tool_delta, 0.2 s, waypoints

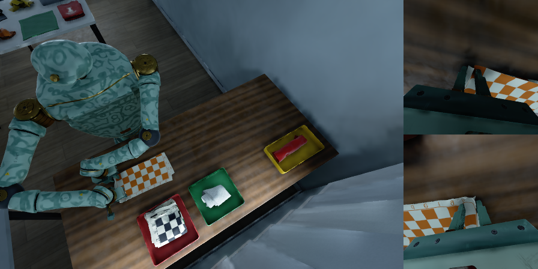R -420 991 98, 2 100 8, -87 6 -49, 27. L -476 991 197, 7 100 -3, 86 -5 50, 20. Base. Camera 1005, 0 91 42, 100 0 0

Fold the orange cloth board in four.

R500501502500499500499 L500500503500500500499 B500500500
